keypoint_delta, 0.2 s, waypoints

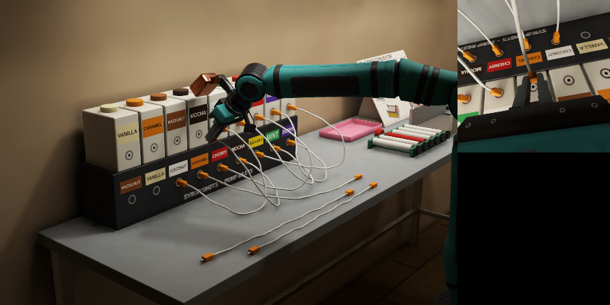R -54 491 1741, -51 76 41, -63 -1 -78, 14. Camera 700, 0 30 95, 100 2 0

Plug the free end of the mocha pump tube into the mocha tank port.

R488497517497499494513499517
